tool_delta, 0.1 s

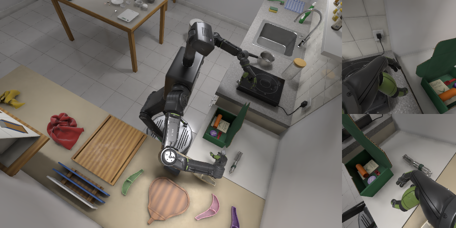R 401 1130 366, -24 69 69, 95 32 1, 46, tips 15 16 124, 23 77 125, 7 77 125, -10 40 66, -22 39 59. L 655 987 855, -18 81 -56, -86 15 49, 59, tips 15 -10 125, 24 -84 126, 7 -84 125, -10 -40 66, -22 -39 59. Base. Camera 1240, 8 86 50, 100 -9 0

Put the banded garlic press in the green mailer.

R490535481481500507501t500501500i500500500m500500500r500500500l500500500 L500500500500500500501t500500500i500500500m500500500r500500500l500500500 B500500500
